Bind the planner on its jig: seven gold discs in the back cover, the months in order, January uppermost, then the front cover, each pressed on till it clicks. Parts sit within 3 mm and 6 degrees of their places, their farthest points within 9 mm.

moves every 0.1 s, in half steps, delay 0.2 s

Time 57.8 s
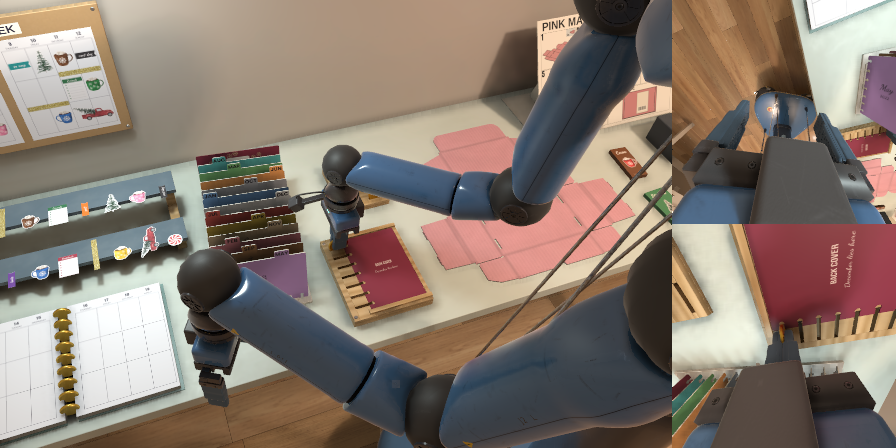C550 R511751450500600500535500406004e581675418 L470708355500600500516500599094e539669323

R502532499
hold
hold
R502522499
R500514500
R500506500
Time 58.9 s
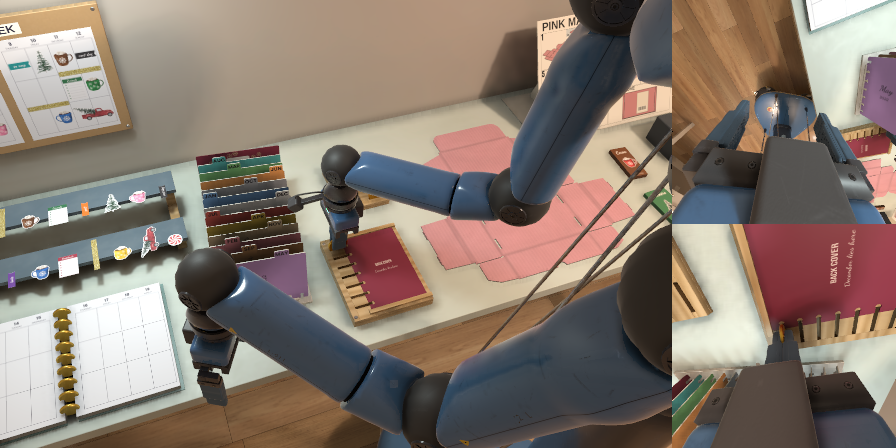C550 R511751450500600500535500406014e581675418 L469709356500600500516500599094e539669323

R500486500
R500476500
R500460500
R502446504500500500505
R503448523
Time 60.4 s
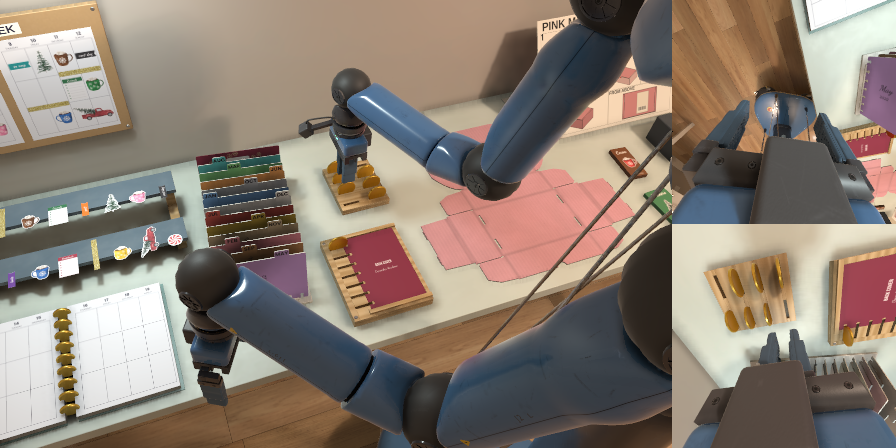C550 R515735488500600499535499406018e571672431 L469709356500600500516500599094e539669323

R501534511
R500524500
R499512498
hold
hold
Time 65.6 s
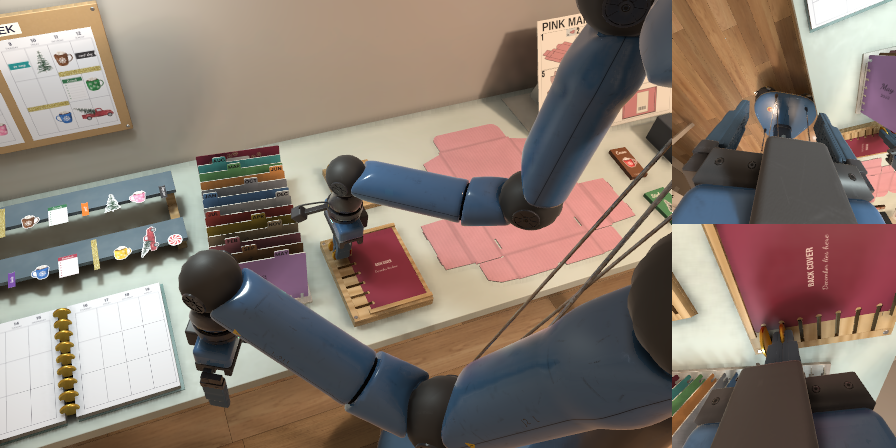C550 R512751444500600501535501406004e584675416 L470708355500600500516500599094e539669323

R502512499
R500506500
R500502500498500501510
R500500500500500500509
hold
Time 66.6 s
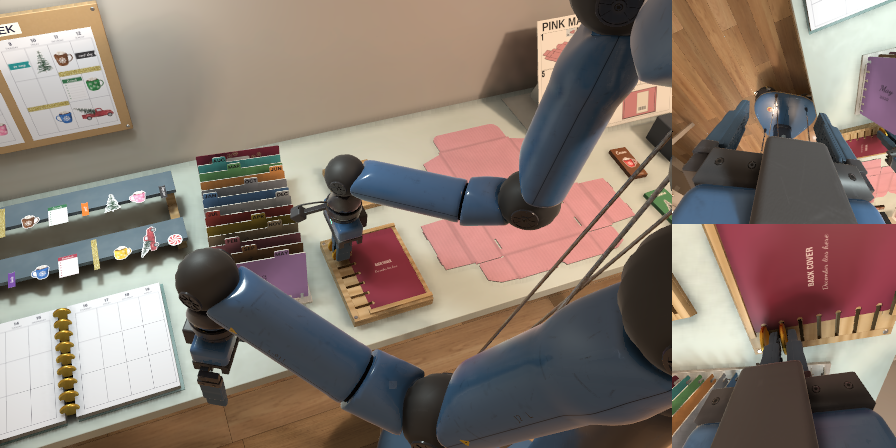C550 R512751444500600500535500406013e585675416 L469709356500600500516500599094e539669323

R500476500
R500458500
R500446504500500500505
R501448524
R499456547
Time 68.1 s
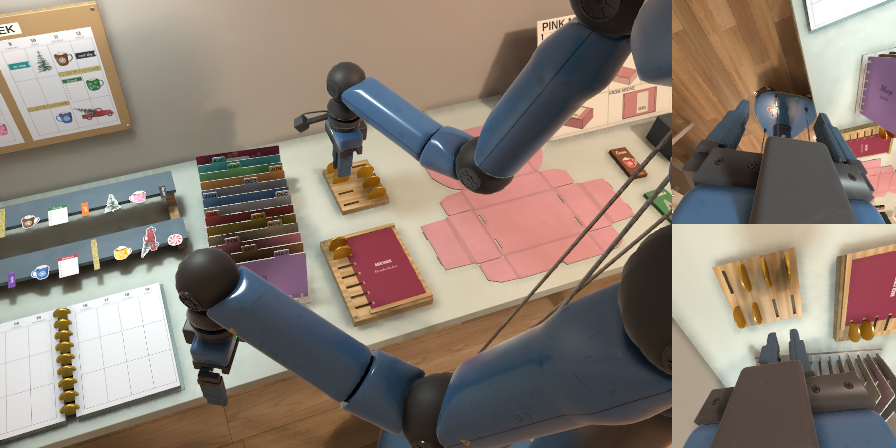C550 R512734492500600500535500406018e567671435 L469709356500600500516500599094e539669323

R500530531
R500532509
R500524500
R499512498
R499504498
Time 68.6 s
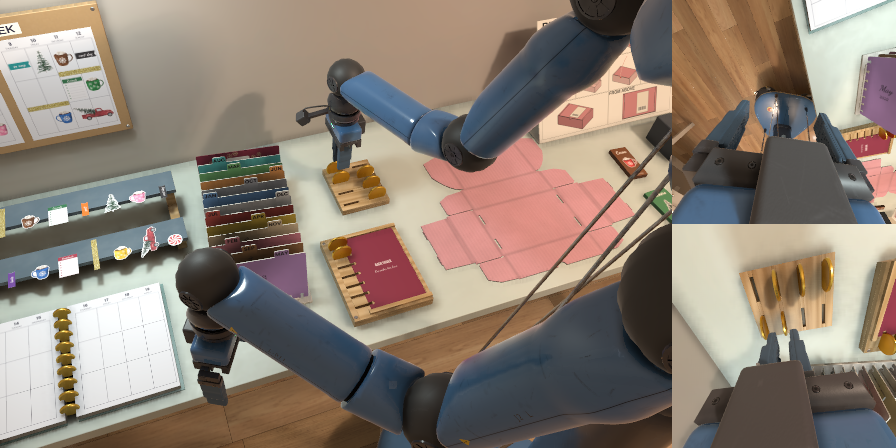C550 R512741500500600500535500406018e564668441 L469709356500600500516500599094e539669323

hold
hold
hold
R502520499
R502540499
R500548500
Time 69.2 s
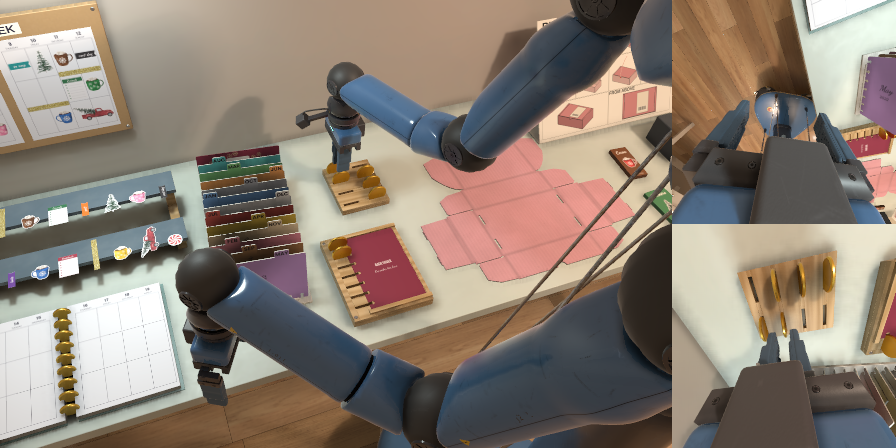C550 R512744500499600500535500407018e564668441 L469709356500600500516500599094e539669323

R498544501
R500526500
hold
hold
R502498499500500500482
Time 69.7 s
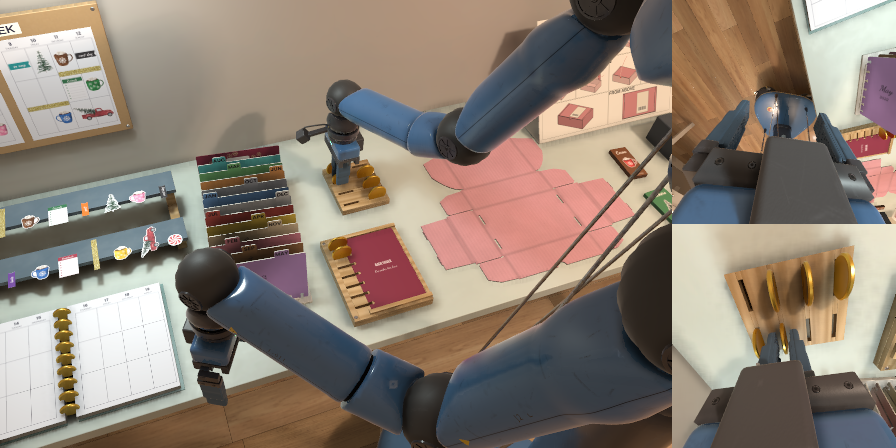C550 R512753500499600500535500407018e562667443 L469709356500600500516500599094e539669323

hold
hold
hold
hold
hold
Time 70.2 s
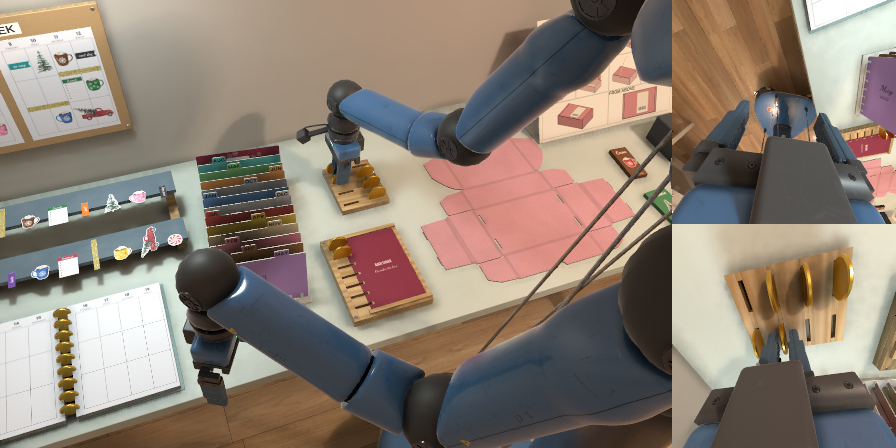C550 R512752500499600500535500406005e562667443 L469709356500600500516500599094e539669323

hold
hold
R500488500
R500472500
R500452500
R501438497
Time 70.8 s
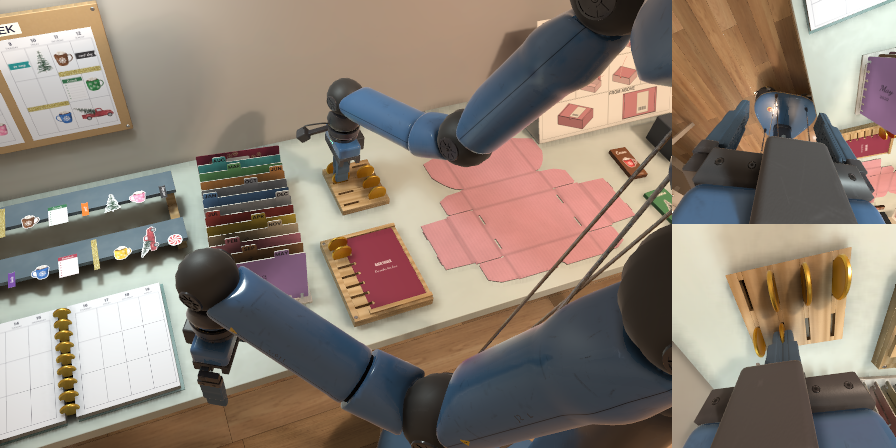C550 R512750500499600500535500407004e563668442 L469709356500600500516500599094e539669323

R501438479
R501448457499500498500
R503458438
R505466424
R507474410
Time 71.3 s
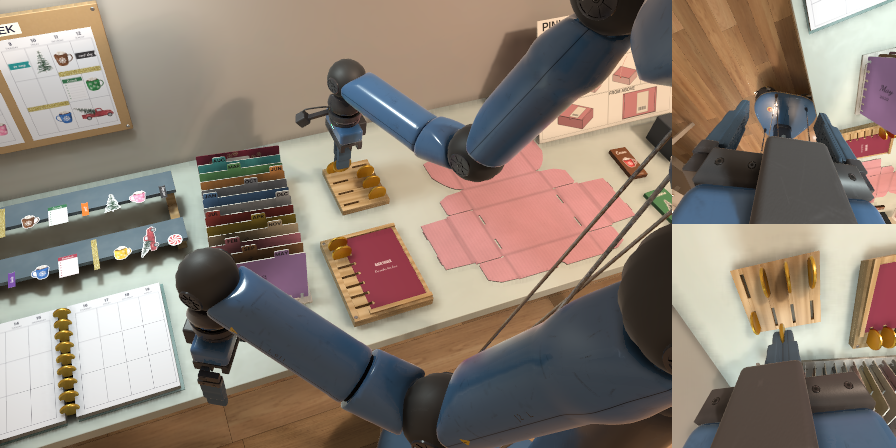C550 R512735492500600500536500407004e568671434 L469709356500600500516500599094e539669323

R505482402
R505492397
R506498394
R506506394
R506512399498502501500
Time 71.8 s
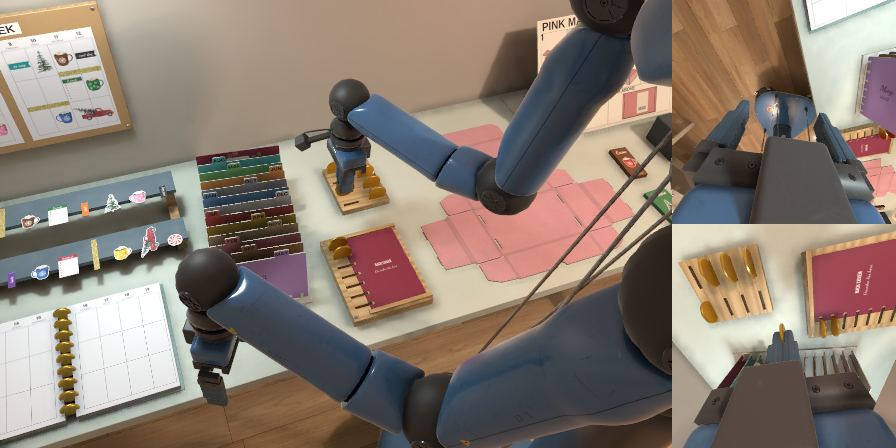C550 R513730465500600500536500407004e579675420 L469709356500600500516500599094e539669323

R506520408
R504528418
R503536434
R504544449
R502550472
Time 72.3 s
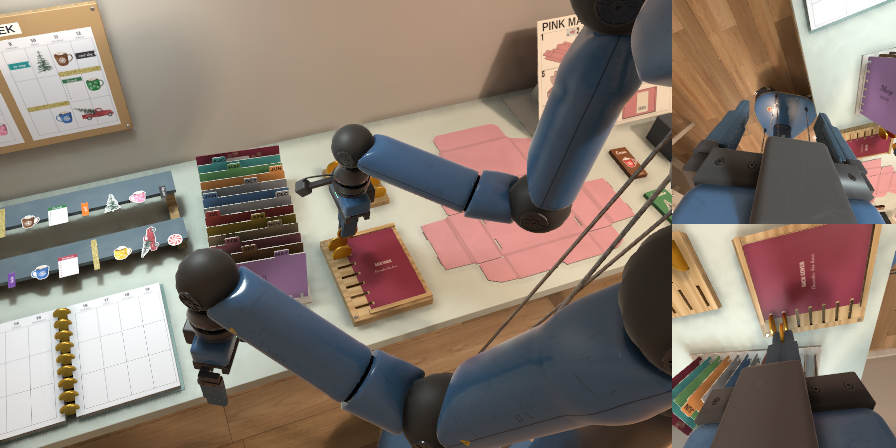C550 R515737442500600500535500406004e590675414 L469709356500600500516500599094e539669323

R502550490500500500500
R500534500
R500516500
R500504500
R500500500
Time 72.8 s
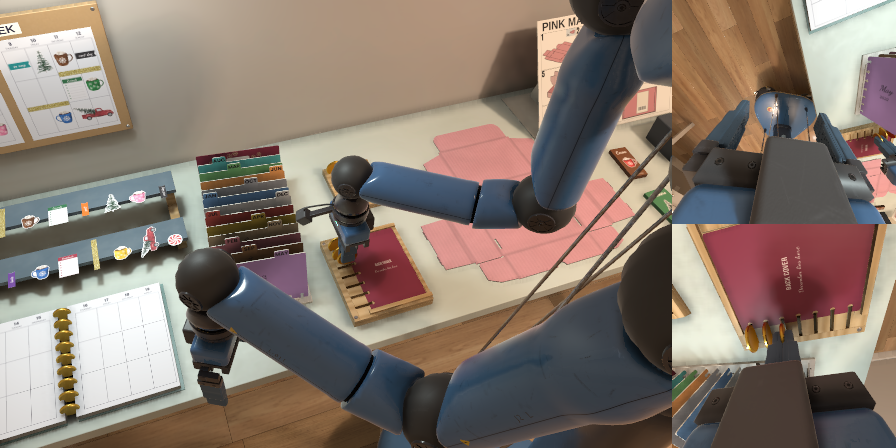C550 R515747438500600500535500406004e590675414 L469709356500600500516500599094e539669323

hold
hold
R500510500
R500520500
R499524498
R499526498
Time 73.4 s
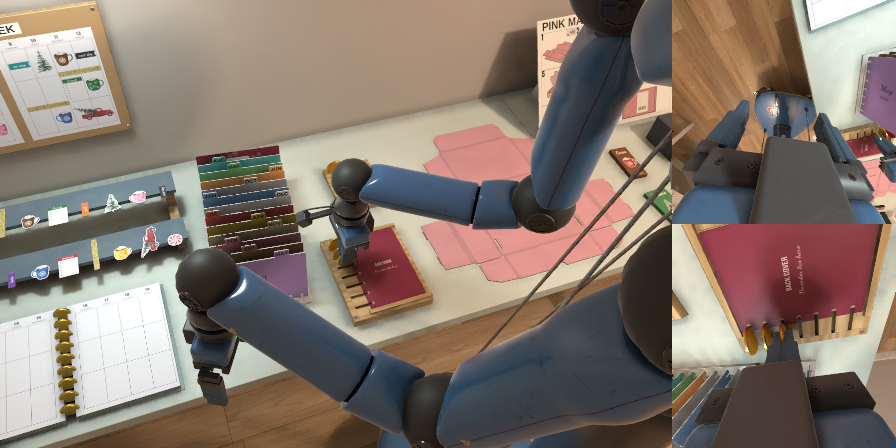C550 R515749438500600500535500406004e590675414 L469709356500600500516500599094e539669323

R500524500
R500532500
hold
hold
R503532501
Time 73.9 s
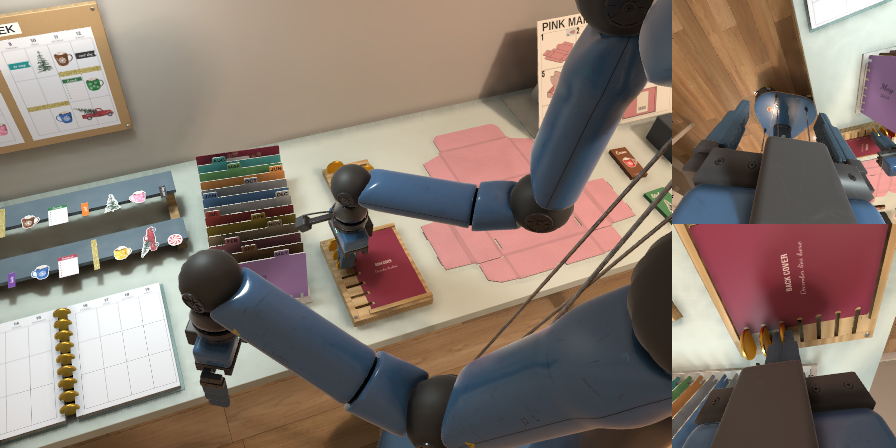C550 R515751438500600501534501406004e588675415 L470708355500600500516500599094e539669323

hold
hold
R503522501
R502512499
R500506500
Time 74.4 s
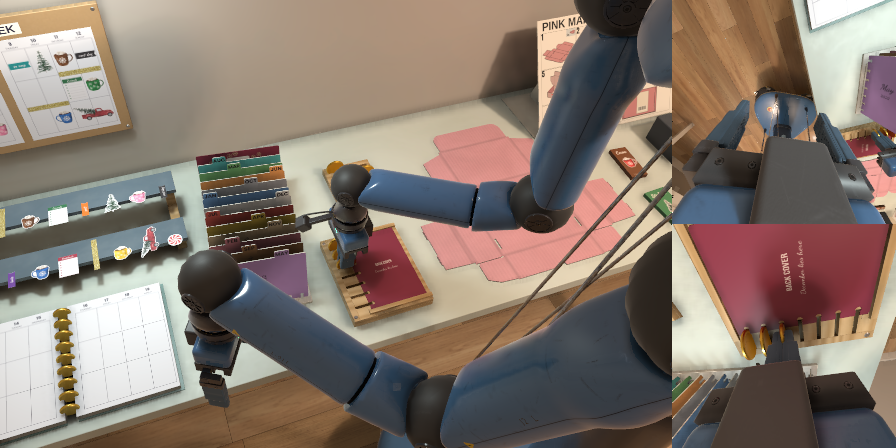C550 R515751438499600500535501406004e589675415 L469709355500600500516500599094e539669323

R500502500499500498510
R500500500500500500509
hold
hold
R500498500
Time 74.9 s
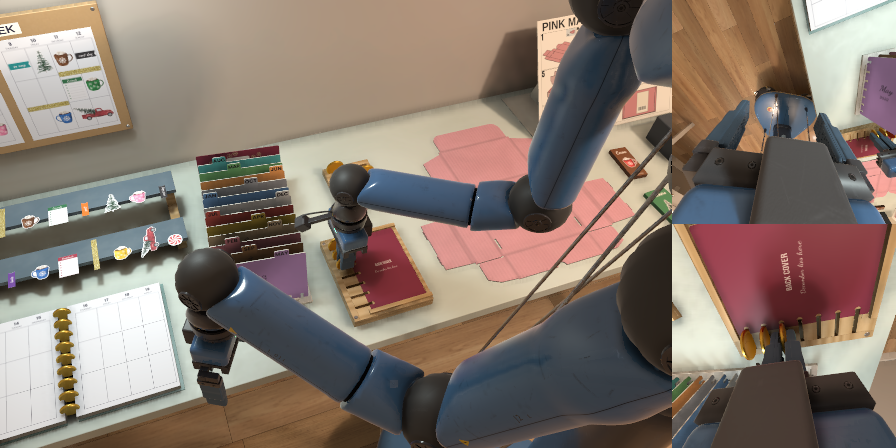C550 R515751438500600500535500406013e589675415 L469709356500600500516500599094e539669323

R500488500
R500476500
R500460500
R502446504500500500505
R500446518
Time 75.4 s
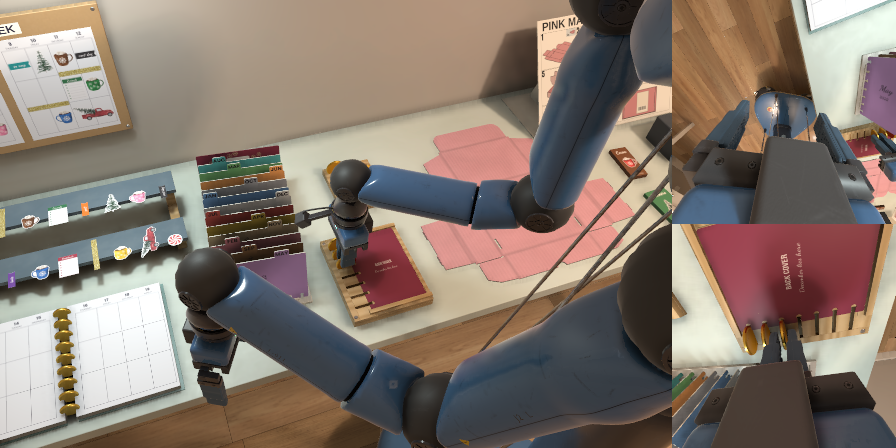C550 R515746438500600500535500406013e590675414 L469709356500600500516500599094e539669323

R498454537
R494462556
R493470572
R491476585
R491480594
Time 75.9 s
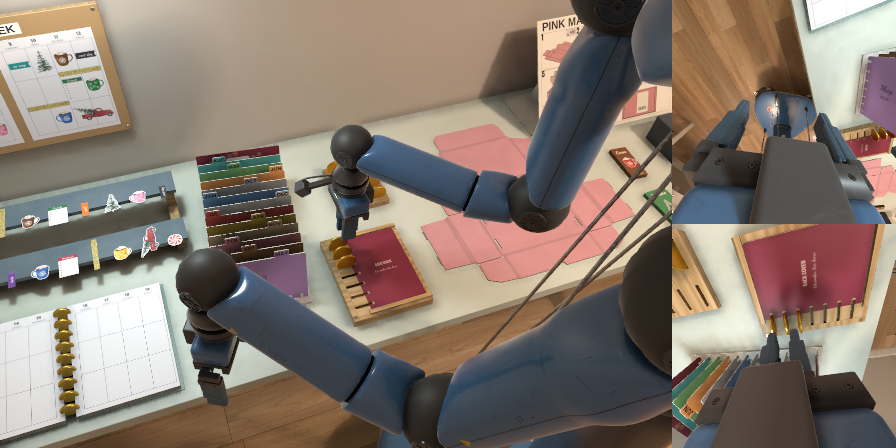C550 R514734450500600500535500406018e586675415 L469709356500600500516500599094e539669323

R491486600
R492490602
R491494605
R491500605
R491504600
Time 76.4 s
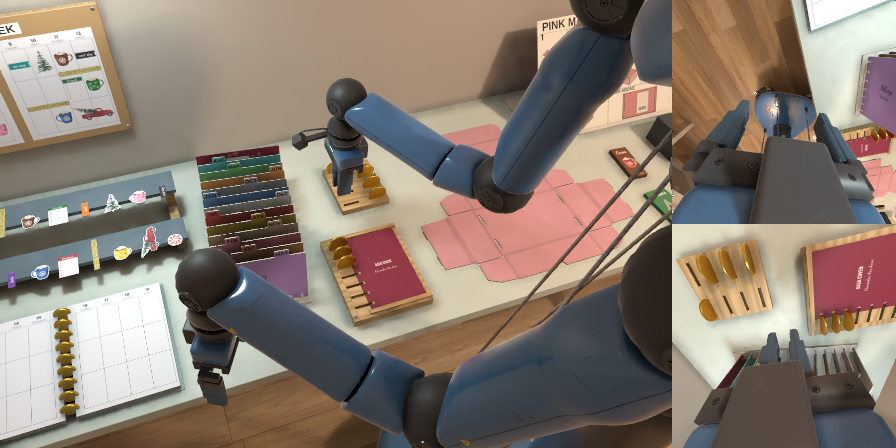C550 R511730477500600500535500406018e573673426 L469709356500600500516500599094e539669323

R491508596500498500500
R493512586
R492516575
R494522561
R496526546503500501500
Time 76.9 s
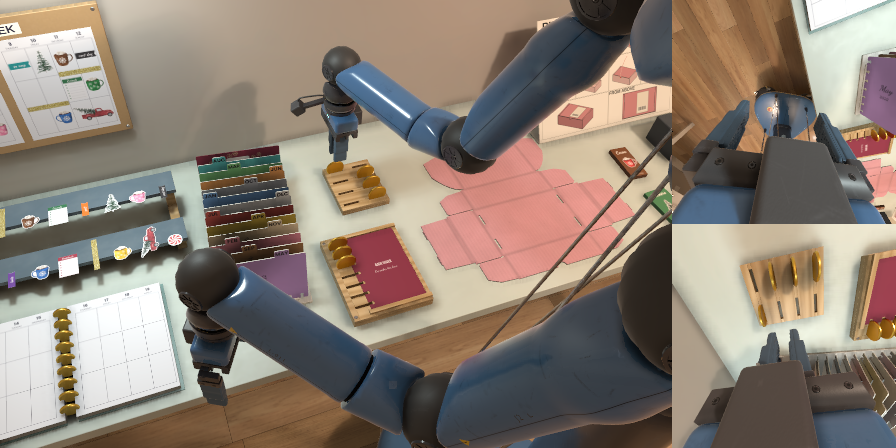C550 R509733502500600499536499407018e562667443 L469709356500600500516500599094e539669323

R499532525
R499534507
R499526498
R499512498
hold
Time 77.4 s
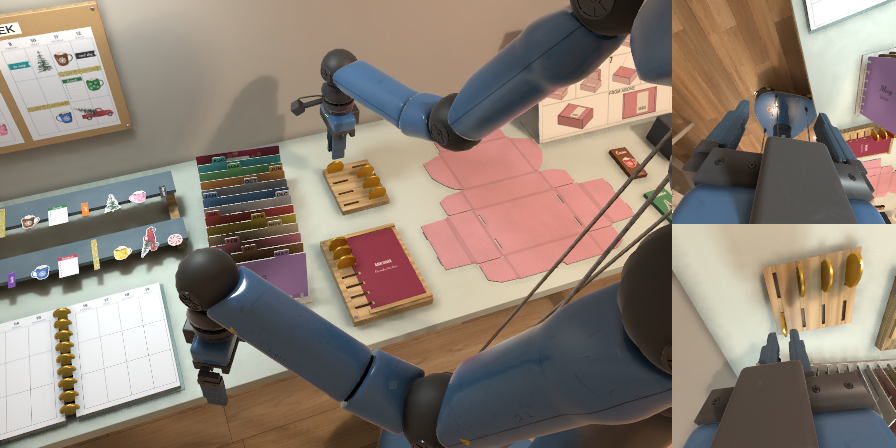C550 R509741509500600500536500407018e558664449 L469709356500600500516500599094e539669323

R500500500
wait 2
R500520500
R502540499
R502548499
R500544500
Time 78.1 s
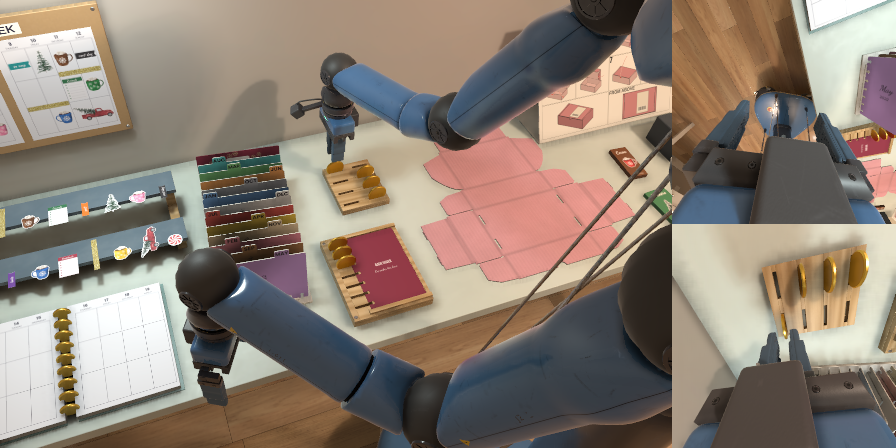C550 R508745509500600500536500407018e557663450 L469709356500600500516500599094e539669323

R500524500
hold
R502500499
R502500499500500500482
hold
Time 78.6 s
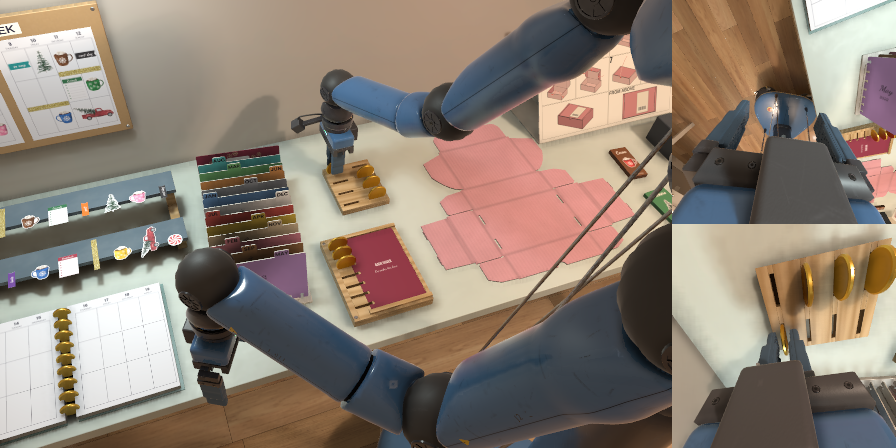C550 R509752509500600500535500407018e556662452 L469709356500600500516500599094e539669323

hold
hold
hold
hold
hold
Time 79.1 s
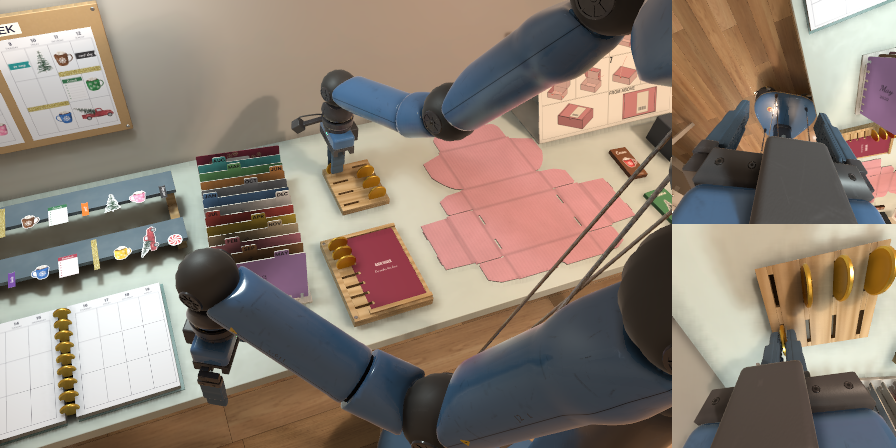C550 R509753509500600500535500407004e556661452 L469709356500600500516500599094e539669323

hold
R498486501
R498472501
R500454500
R502438495
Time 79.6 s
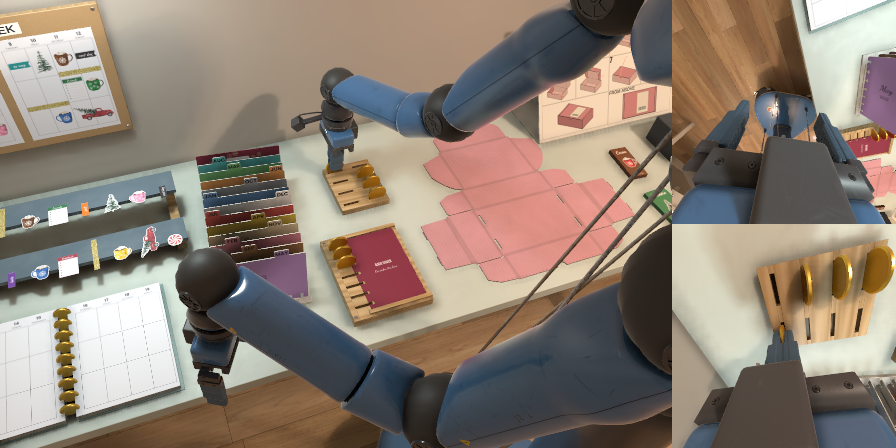C550 R508749509500600500535500407004e556662451 L469709356500600500516500599094e539669323

R505436478
R506446454
R507458434
R508466418
R511472405
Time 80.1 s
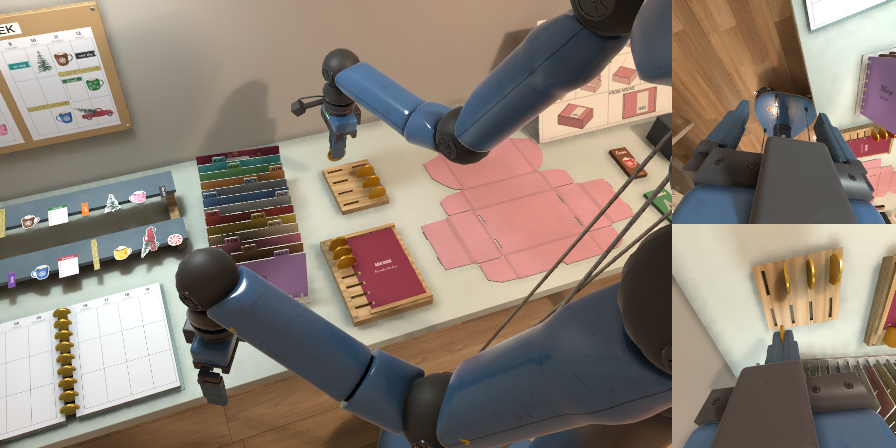C550 R510734500500600500536500407004e563668441 L469709356500600500516500599094e539669323

R512478398
R512488394
R513494391
R513500391
R513504391
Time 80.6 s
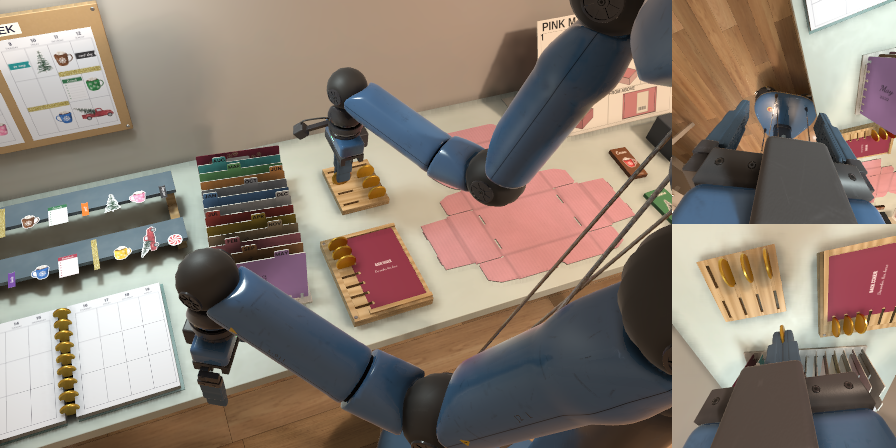C550 R513729472500600501535501407004e576674423 L469709356500600500516500599094e539669323

R512510394500502500500
R511518396
R510526403
R510530412
R508538429
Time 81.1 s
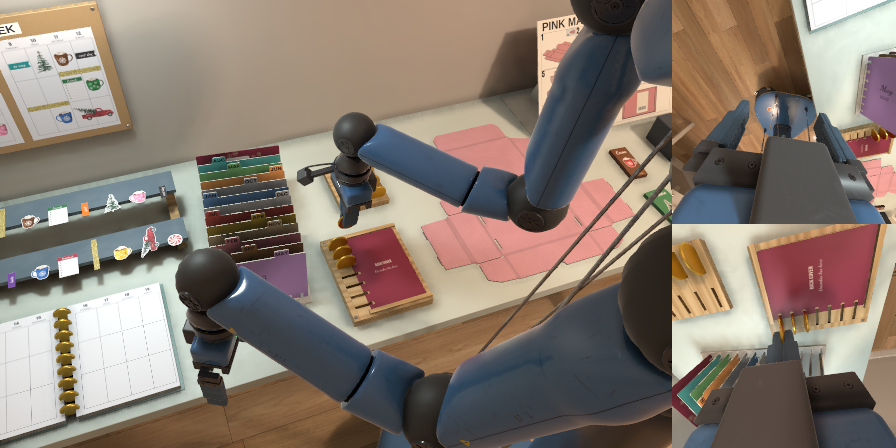C550 R516733444500600501535501406004e590675414 L469709356500600500516500599094e539669323

R507546445
R505552469
R501550488
R499534498498500501500
R498516501
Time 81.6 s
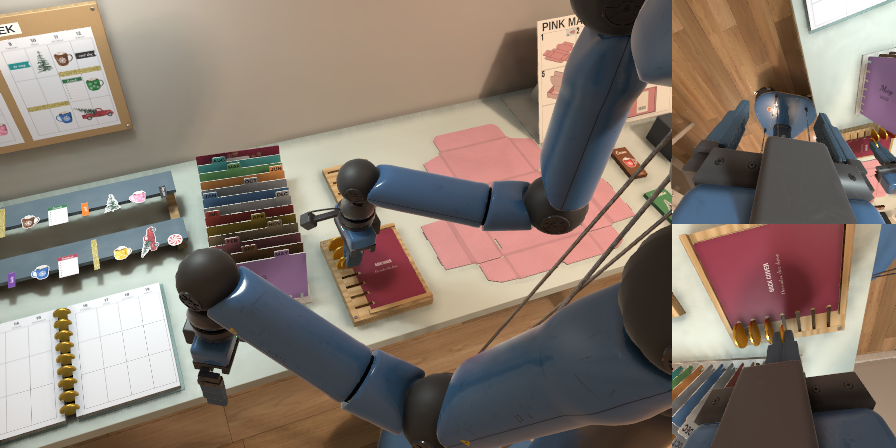C550 R517745432500600500535500406004e594675414 L469709356500600500516500599094e539669323

hold
hold
hold
R502500499
hold
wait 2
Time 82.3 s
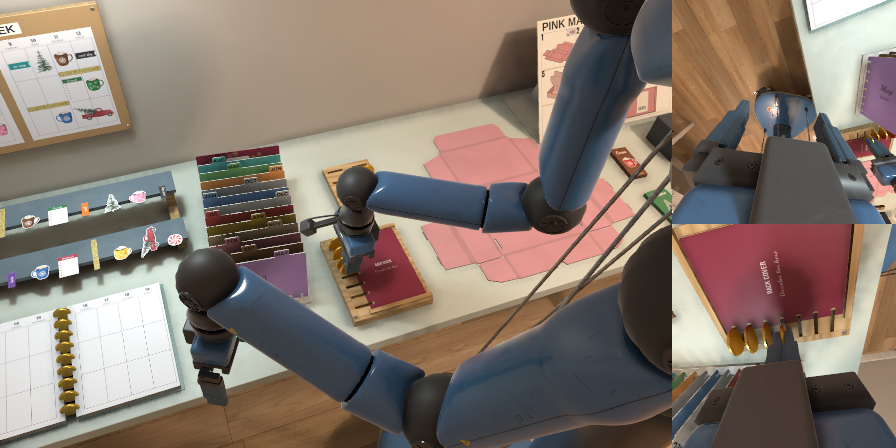C550 R517747432500600500535500406004e594675414 L469709356500600500516500599094e539669323

R503510501
R504520500
R503526501
R502526499
R500524500
R502530499
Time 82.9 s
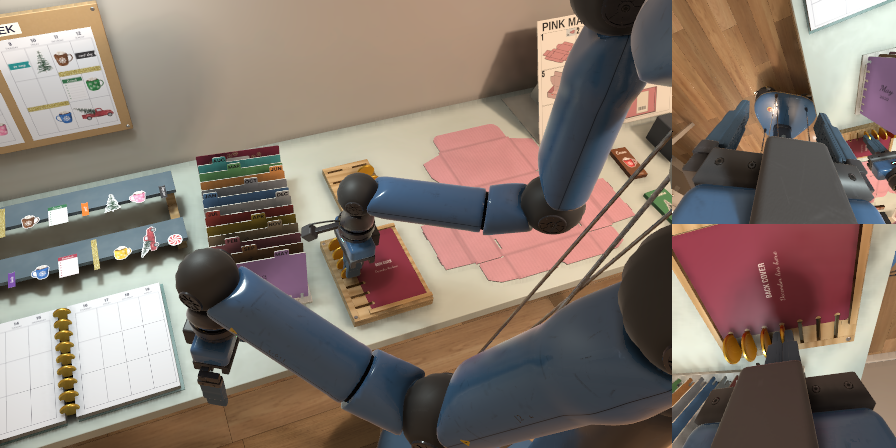C550 R518751432500600500535500406004e593675414 L469709356500600500516500599094e539669323

R502532499
hold
hold
R502522499
R502512499
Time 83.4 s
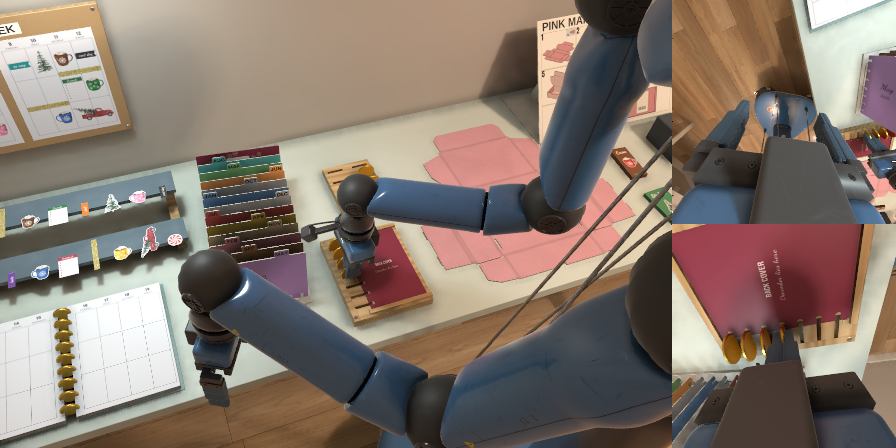C550 R517751432500600500535501406004e593675414 L469709356500600500516500599094e539669323

R502506499
R502502499499500498510
R502502499500500500509
hold
hold
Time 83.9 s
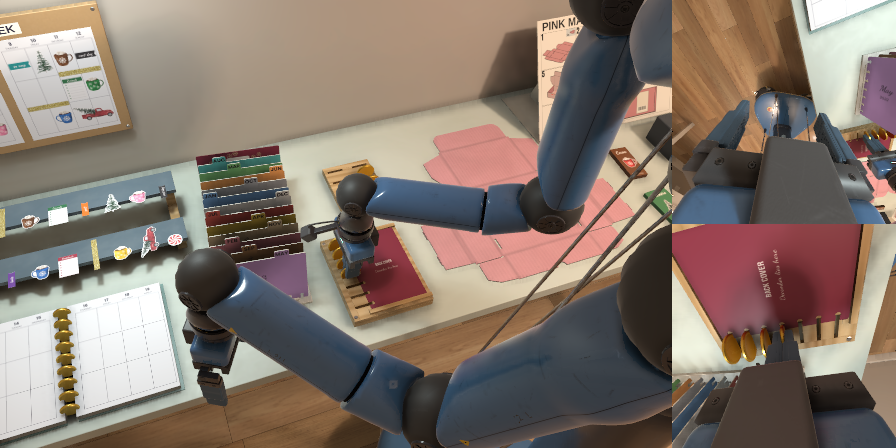C550 R517751432500600500535500406005e593675414 L469709356500600500516500599094e539669323

R500496500
R500486500
R500476500
R500460500
R502446504500500500505
